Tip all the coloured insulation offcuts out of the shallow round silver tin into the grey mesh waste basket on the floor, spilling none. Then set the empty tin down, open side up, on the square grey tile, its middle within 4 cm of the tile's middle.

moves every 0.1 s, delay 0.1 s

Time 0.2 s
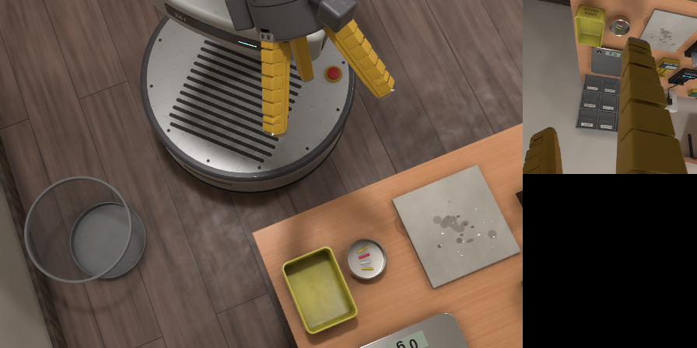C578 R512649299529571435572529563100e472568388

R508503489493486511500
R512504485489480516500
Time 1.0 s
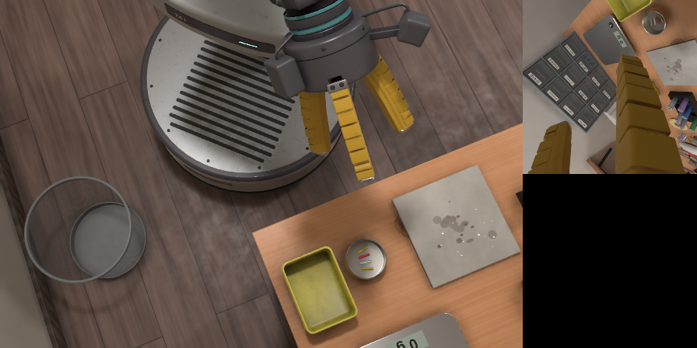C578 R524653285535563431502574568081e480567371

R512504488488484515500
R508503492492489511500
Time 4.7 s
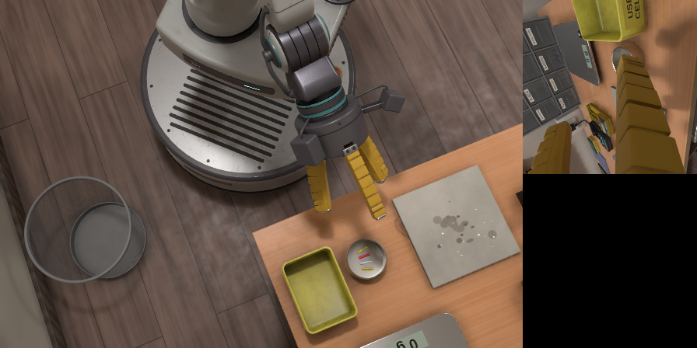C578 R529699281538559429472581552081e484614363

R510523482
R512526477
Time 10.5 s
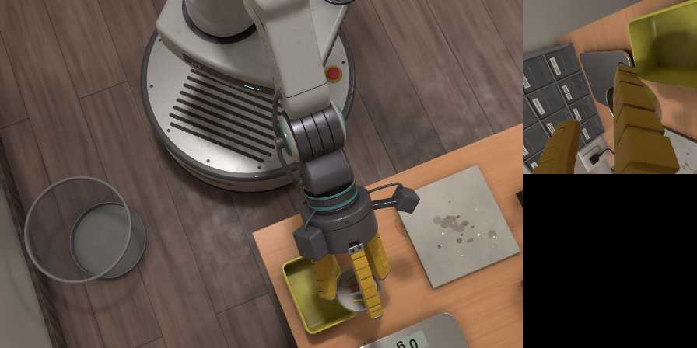C578 R525696248528559424480581555065e490620344

R441501489500512500500
R440501492500512500500
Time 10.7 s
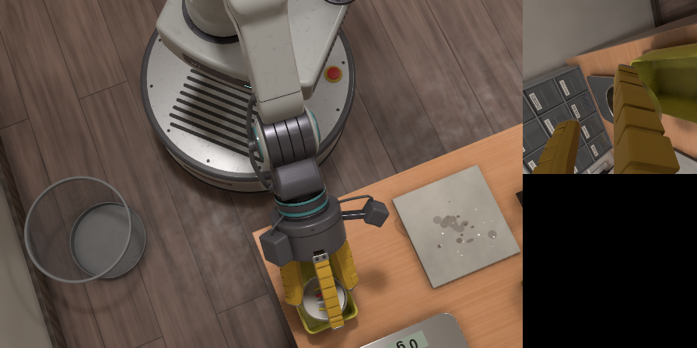C578 R513696245521559422485581557065e487620344

R440503494499512500500
R440505496499512500500
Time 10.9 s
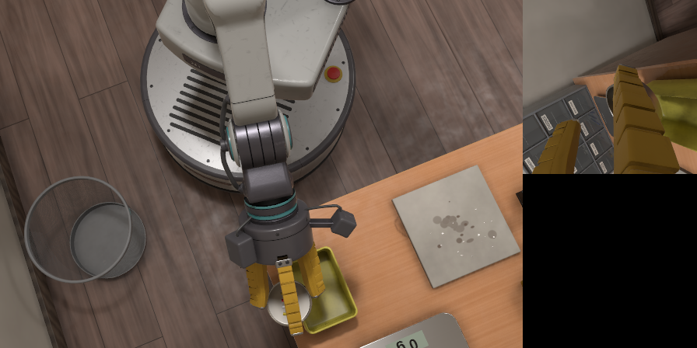C578 R501697244514559420490581558065e483619343

R440509498500512500500
R441512500500512500500
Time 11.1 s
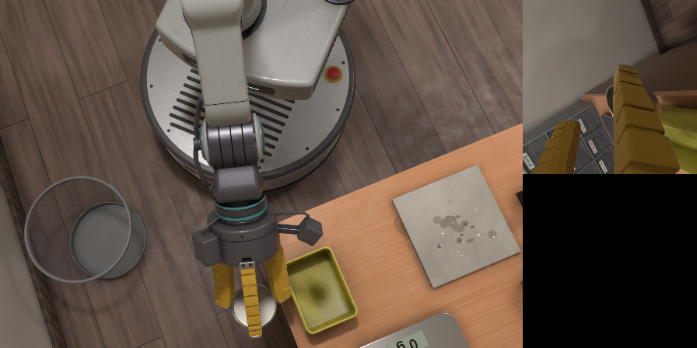C578 R489698243507558419495581558065e480619343

R443517503499512500500
R445521505499511500500
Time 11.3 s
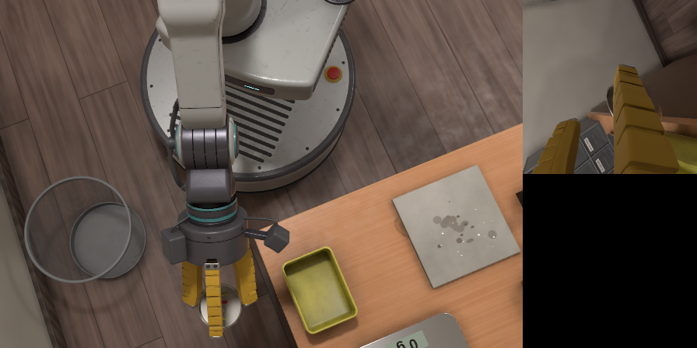C578 R477701243500558419500581558065e477620342

R446525506498511500500
R448528507498511501500
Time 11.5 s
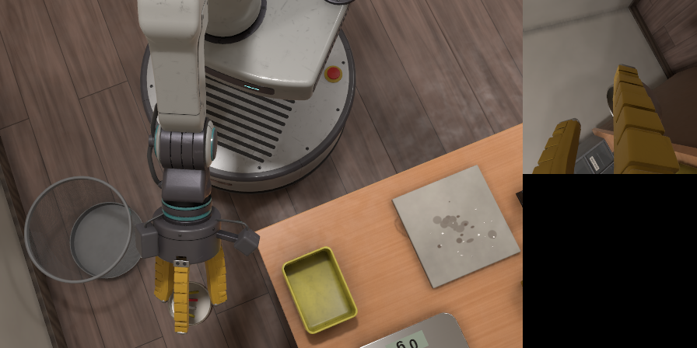C578 R466706244493557418505582557065e474621339

R452532508498510501500
R454534509498510500500
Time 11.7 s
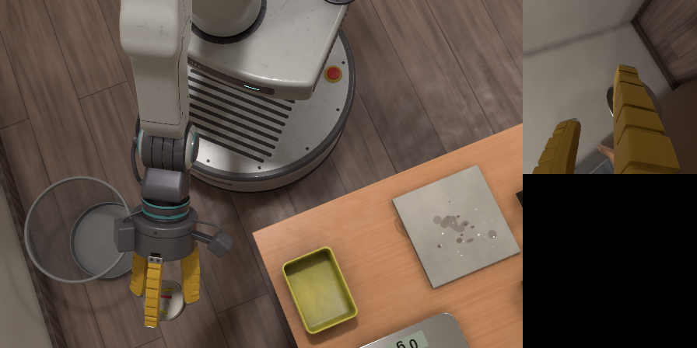C578 R455712246487556418509583555065e471624335

R456536510498510500500
R457537511498509501500
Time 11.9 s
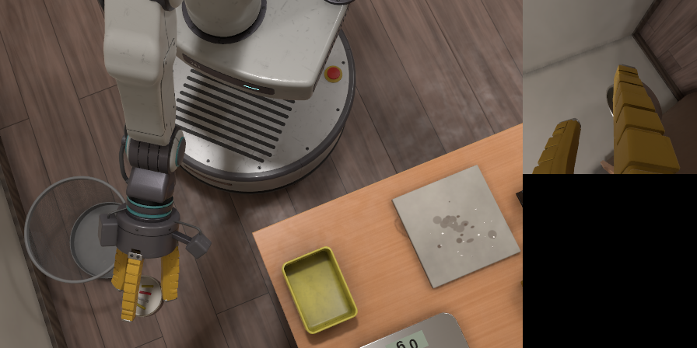C578 R444722248479555419514584553065e464630327

R458538512498509501500
R459538513498509501500
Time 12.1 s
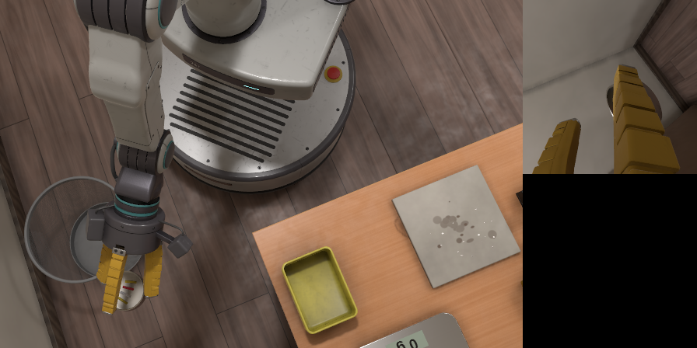C578 R437728250475553419516584551065e461633324

R460538515498509501500
R460537516498509501500
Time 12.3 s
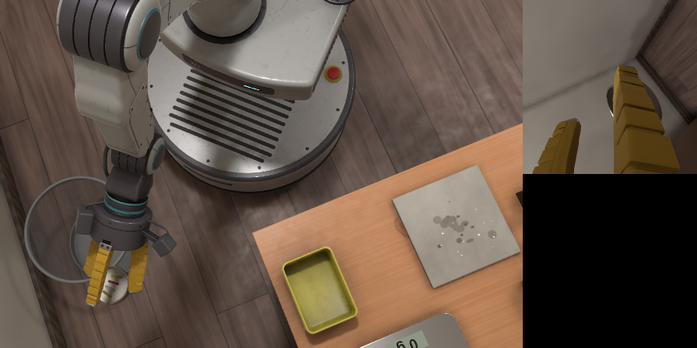C578 R429737253469552420519585549065e455639319

R461537518498509501500
R462538519499509501500
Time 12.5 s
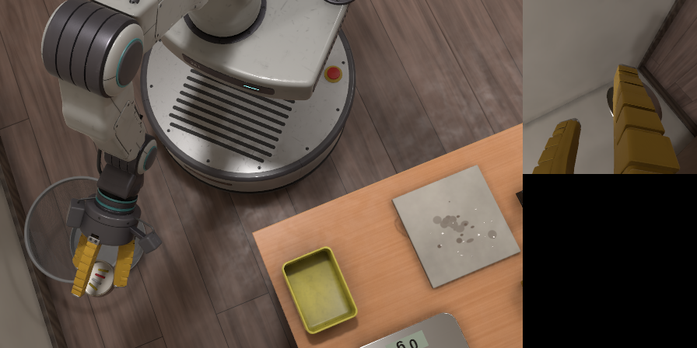C578 R421745256464551422521586546065e449647315

R462538520499509501500
R463538520498509501500
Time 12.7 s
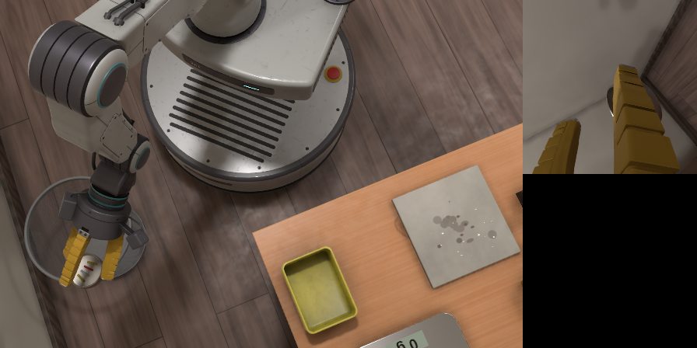C578 R413753260459550424524587544065e442655312

R465539521497509502500
R467540522496508503500
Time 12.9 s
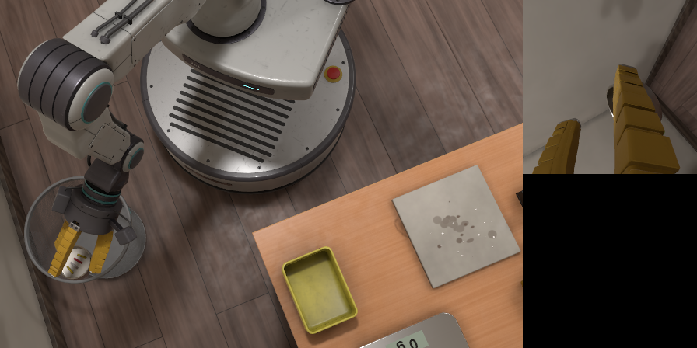C578 R405762264453548426526588541065e436664311

R469542522495508504500
R471543522495508504500
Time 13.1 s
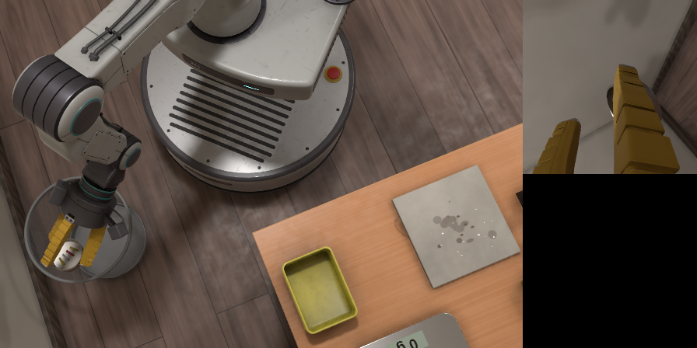C578 R398771268448544427526590536065e430674310

R474544521494507505500
R476545520493507506500
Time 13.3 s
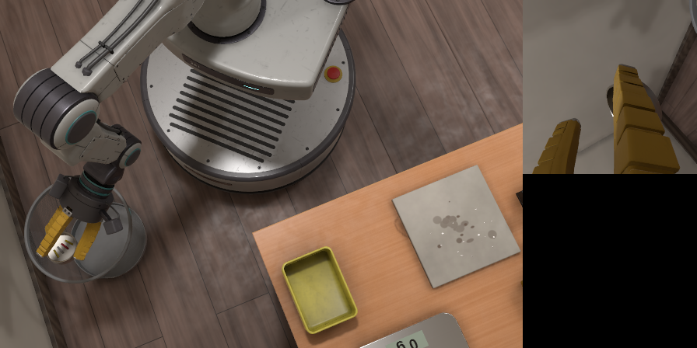C578 R392780273442540429525592531065e424687311

R478547519492506507500
R480547519492506507500
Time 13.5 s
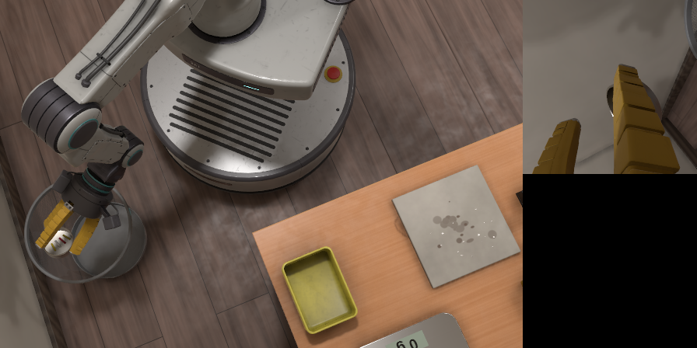C578 R387790277437533429522594524065e421701313

R482545518492505508500
R484541516493505507500
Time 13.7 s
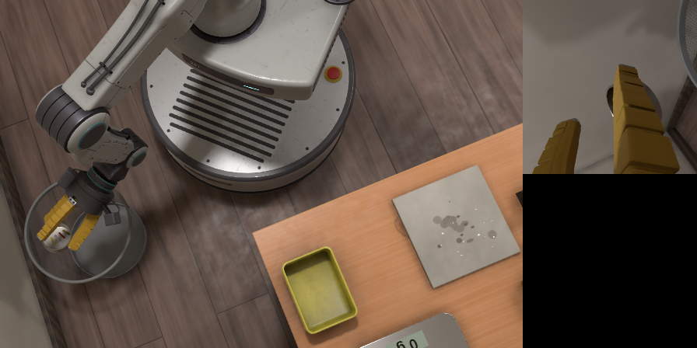C578 R383801281433525430517597518065e420716317

R487531513495504506500
R492521509496503504500
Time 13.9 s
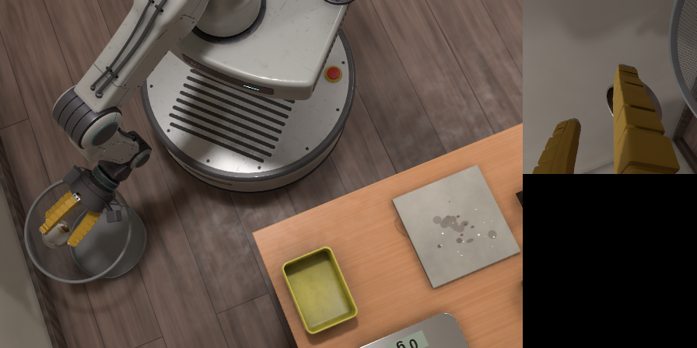C578 R380809284429517432513598512065e421730322

R496510504
hold
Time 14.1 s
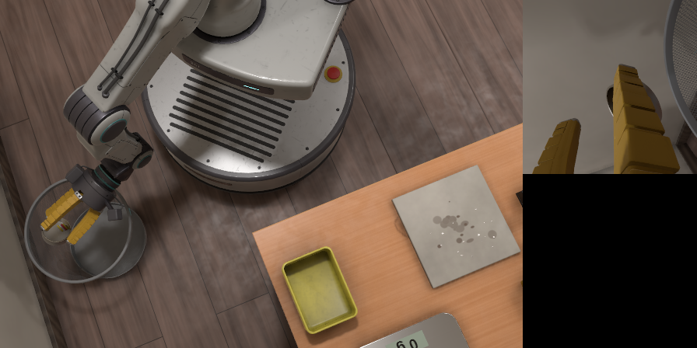C578 R379813286428514432510599509065e422737326

hold
hold
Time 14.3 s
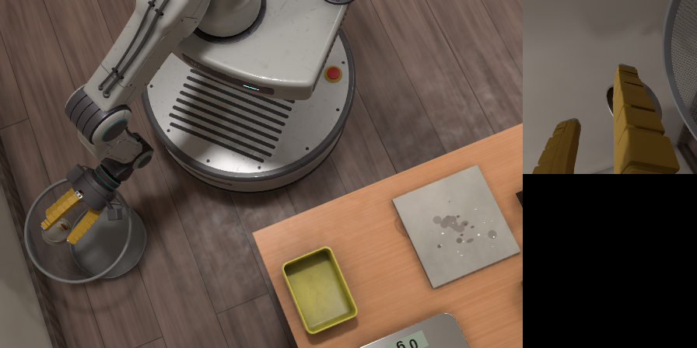C578 R379813286428514432510599509065e422738327

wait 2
R500500499
hold
R500500500500500500500
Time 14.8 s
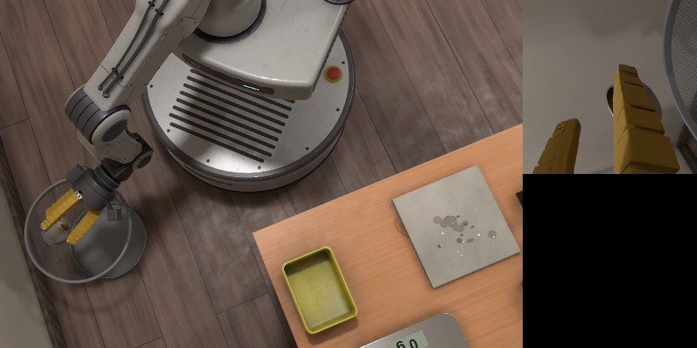C578 R378813285428514432510599509065e422738327

R500500500
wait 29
R500500500506499506500
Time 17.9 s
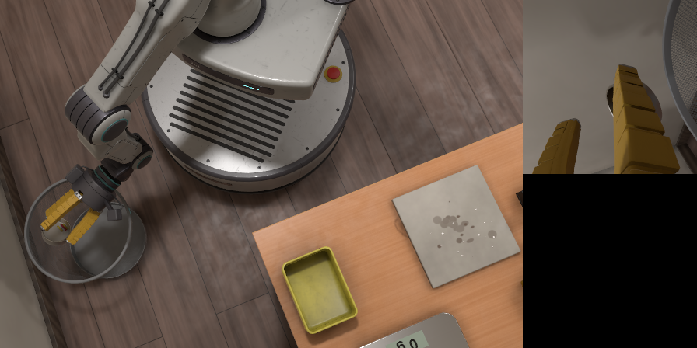C578 R378813285428514432510599509065e422738327

R500500500513497512500
R500500500521496519500
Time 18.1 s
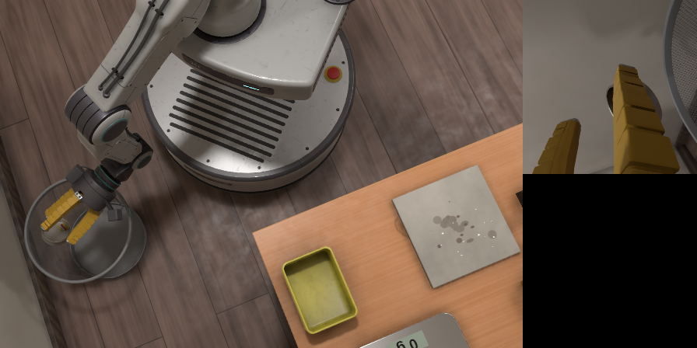C578 R378813285428514432504599516065e422738327

R500500500528495526500
R500500500534493532500
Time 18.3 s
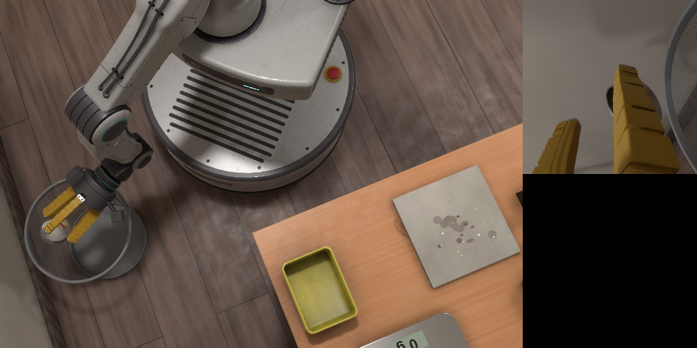C578 R378813285428514432493596527065e422738327

R500500500538493535500
R500500500539492536500
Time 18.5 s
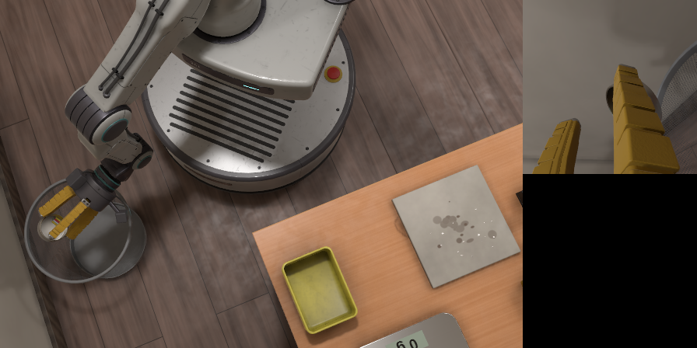C578 R378813285428514432464576554065e423738327

R500500500540492537500
R500500500540492537500
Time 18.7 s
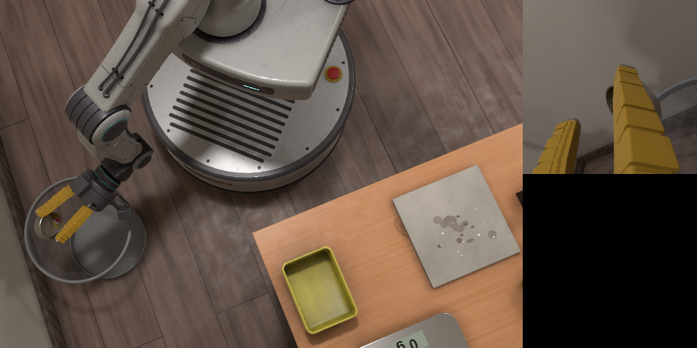C578 R378813285428514432448554567065e422738327

R500499500539492537500
R500499500538493536500
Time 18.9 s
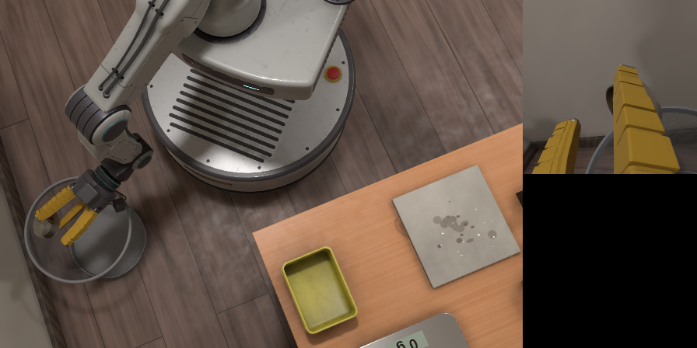C578 R379813285428514432434516574065e422738327

R500500500537493534500
R500500501535493532500
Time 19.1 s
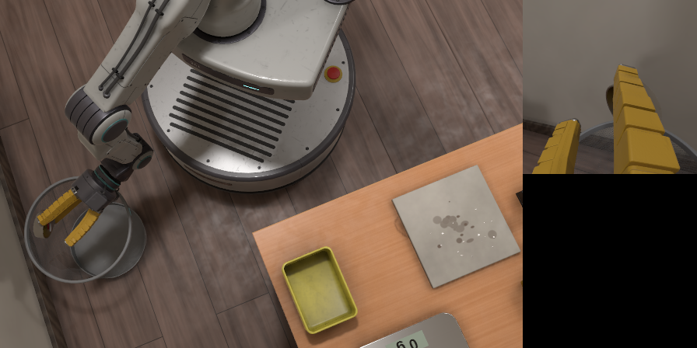C578 R379813285428514432431476569065e423738327

R500500500533494531500
R499500500530494528500
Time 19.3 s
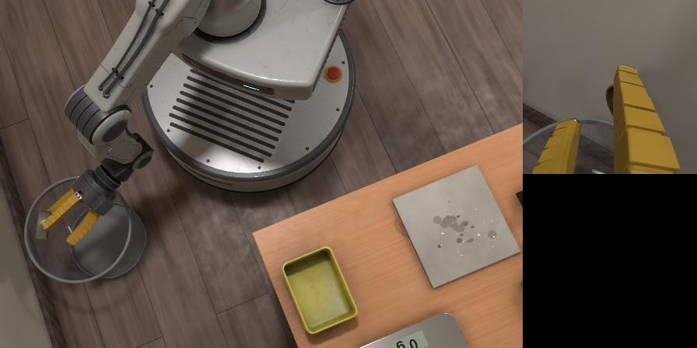C578 R379813285428514432438444555065e422738326

R500500500528495526500
R500500501524495522500
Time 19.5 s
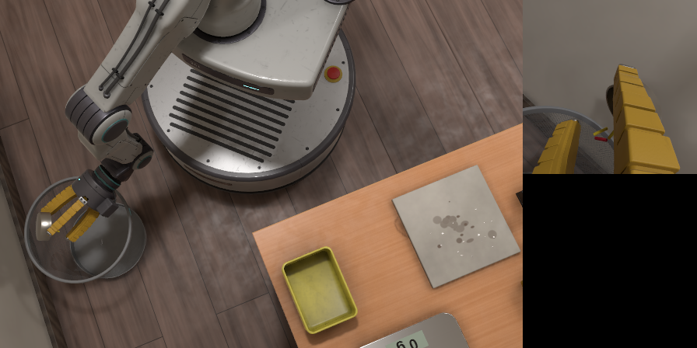C578 R379813285428514432450421537065e423738327

R500500501520496519500
R499500500515497515500
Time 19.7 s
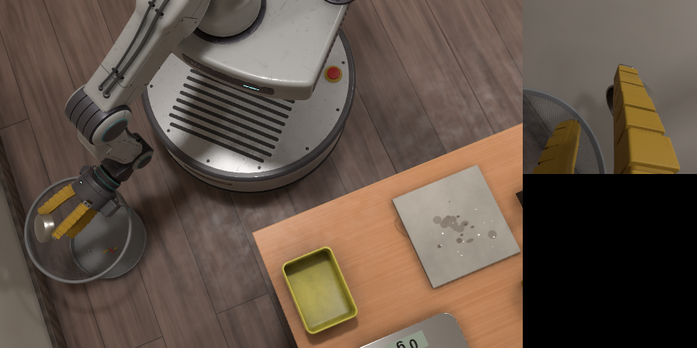C578 R379813285428514432464409519065e423738326

R499500500511498510500
R500500500506499505500
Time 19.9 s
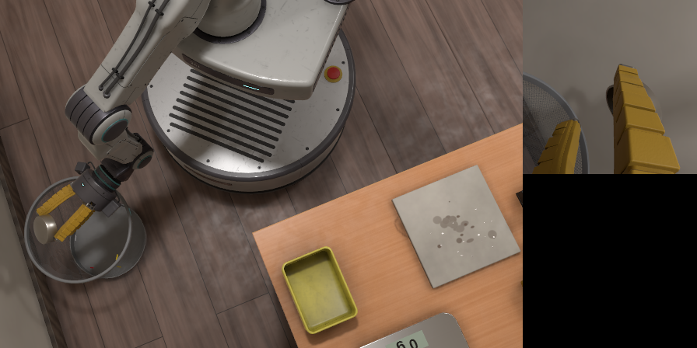C578 R379813285428514432475403507065e423738327

hold
hold
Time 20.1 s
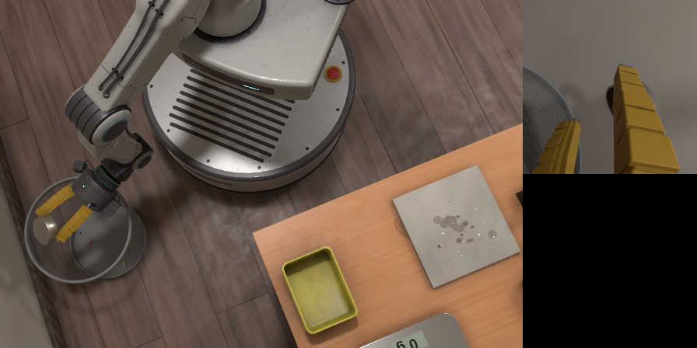C578 R378813285428514432480402502065e422738327

hold
hold
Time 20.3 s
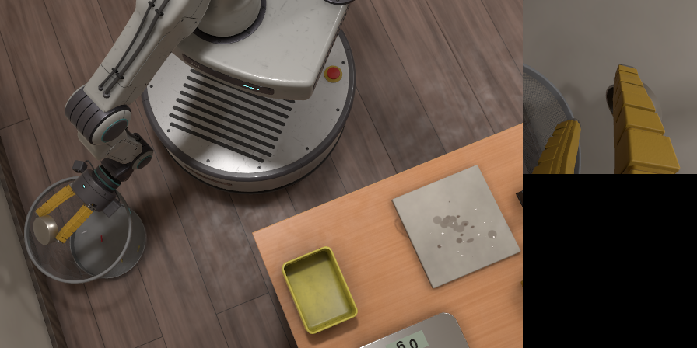C578 R379813285428514432480402502065e422738327

hold
hold
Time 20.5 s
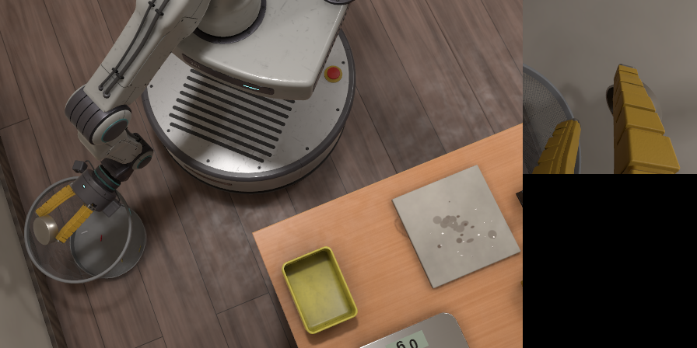C578 R379813285428514432480402502065e422738327

hold
hold
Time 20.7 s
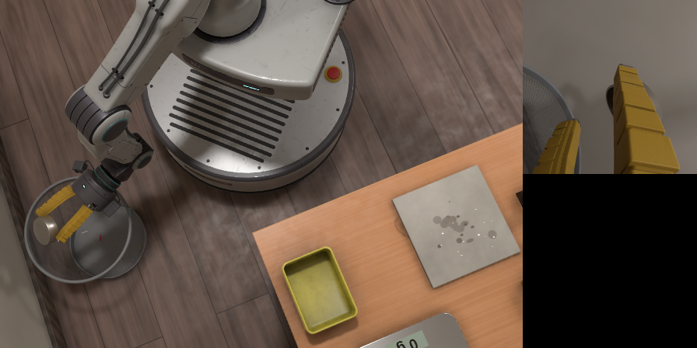C578 R379813285428514432480402502065e423738327

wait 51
R503490496497500494500
R507479492493500486500
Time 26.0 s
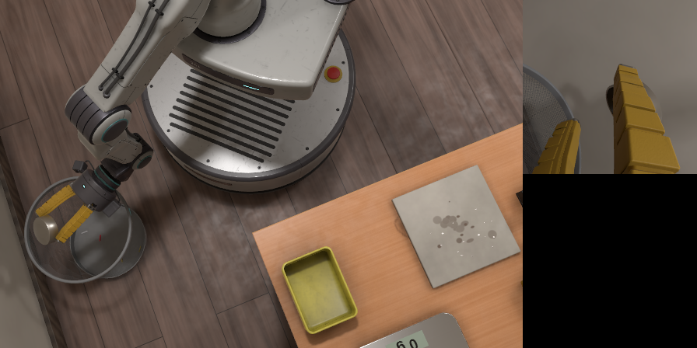C578 R379813285428514432478402502065e422738327

R511466486488501477500
R516457482485502470500
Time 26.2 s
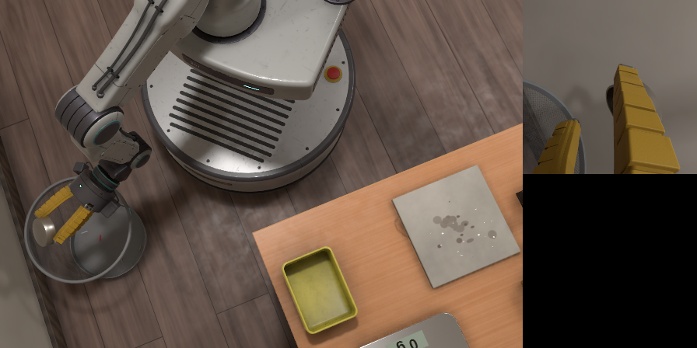C578 R381807283430519431466406509065e421732323

R518451481485504467500
R520450480485505466500
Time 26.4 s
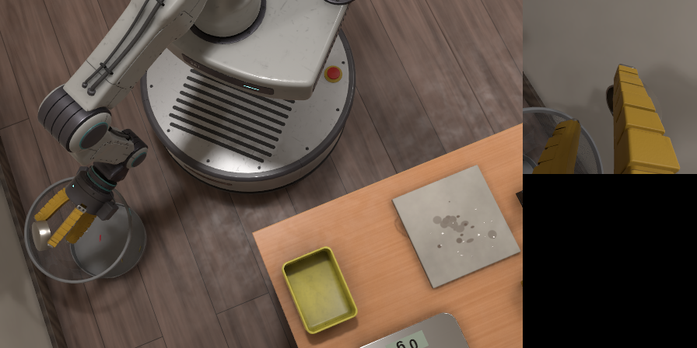C578 R384797279434528430445419520065e420718318

R524449478485506466500
R526449477487506468500
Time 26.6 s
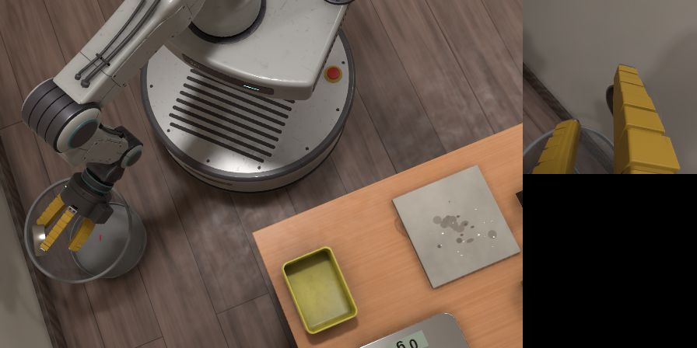C578 R388786275439536429428438530065e420702314

R529450475488506471500
R533452474489505473500
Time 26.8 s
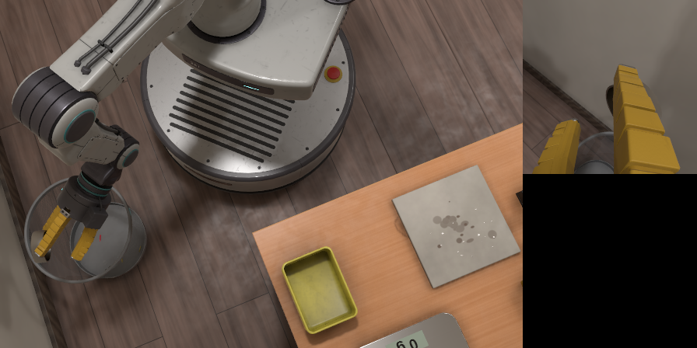C578 R394775270445543429418459539065e424686311

R536454474490504476500
R537456474491503479500
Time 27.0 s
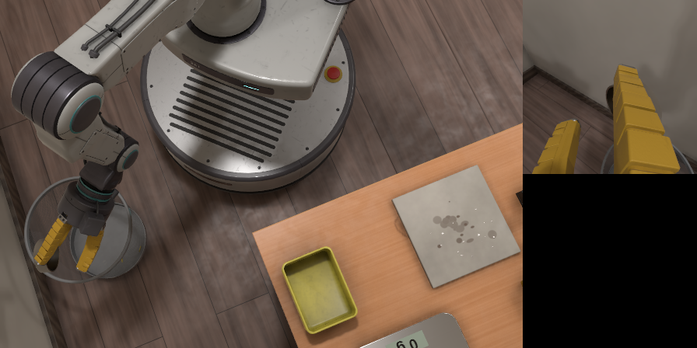C578 R401765265451547427413479545065e430673310

R539457475491502481500
R540457476492502481500
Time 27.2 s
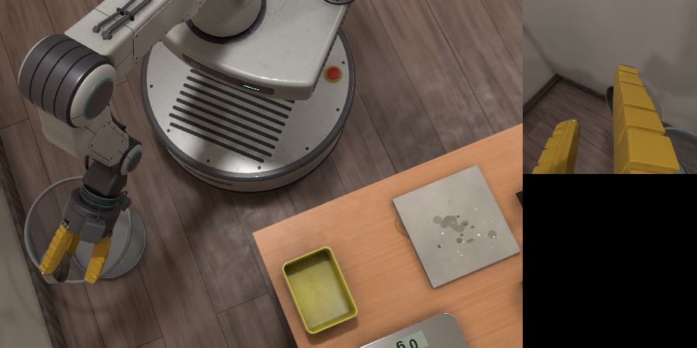C578 R409756260457550425412495547065e437662311

R541457477493502481500
R542457478493502481500
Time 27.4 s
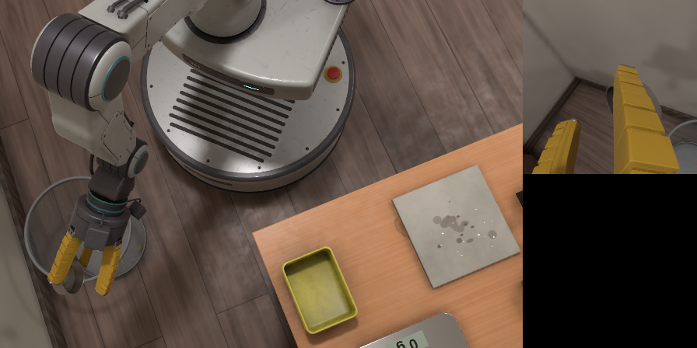C578 R418746255463551422413511549065e444652313

R544458481494502480500
R544458482495502480500
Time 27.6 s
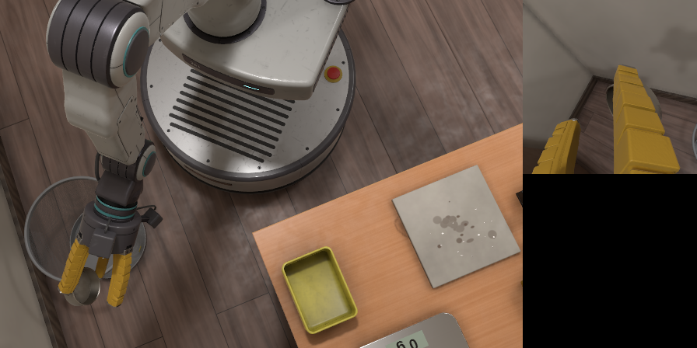C578 R427737250469552421417525549065e451644316

R544458484496503480500
R545458485497503480500
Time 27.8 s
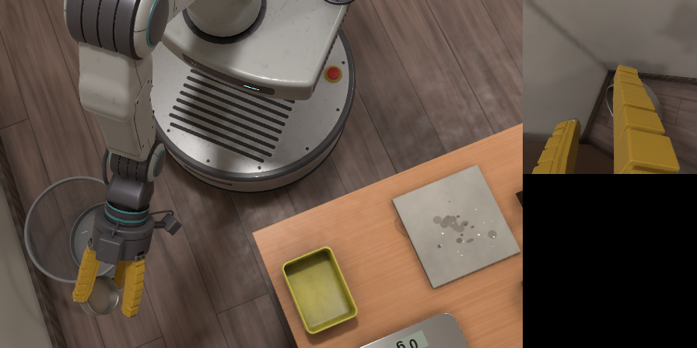C578 R436728247475554419423539550065e458636321

R546458487497503481500
R547459488498502481500
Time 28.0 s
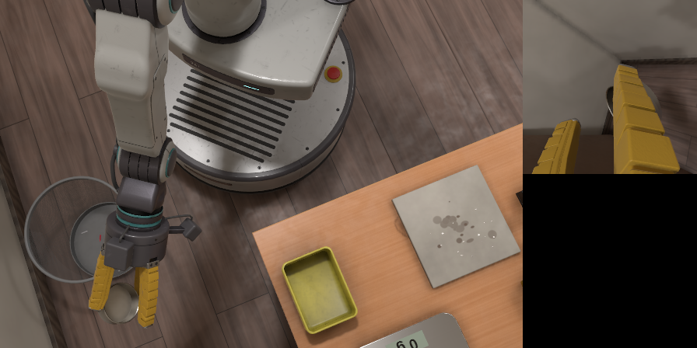C578 R446719244481555419431551551065e464630326

R551463490499502481500
R554467492499501482500
